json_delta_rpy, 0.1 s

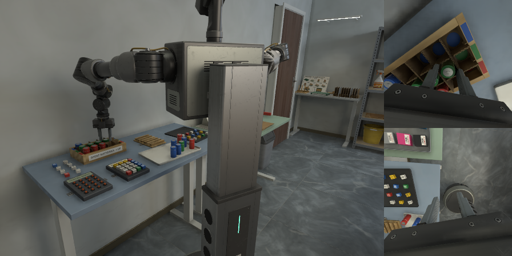R 403 -400 219, 0 1 -100, -78 -63 0, 42. L 601 380 79, 0 0 -100, -39 -92 0, 42. Base. Camera -767 511 545, 85 -43 -30, -45 -89 1

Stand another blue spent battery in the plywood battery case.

{}
